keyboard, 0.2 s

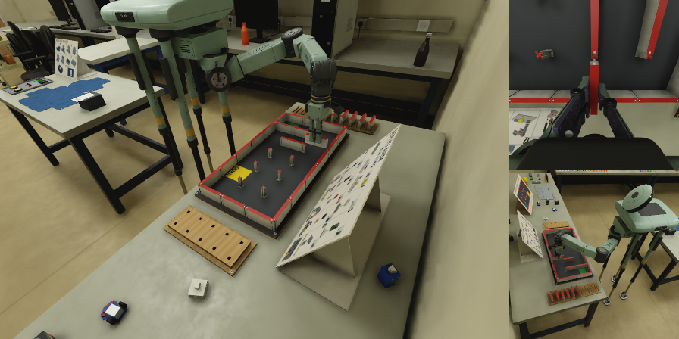R 200 521 804, 1 100 0, 58 0 82, 11. Base. Camera 1382, -5 64 77, 100 7 0

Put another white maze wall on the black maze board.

> f5 x11
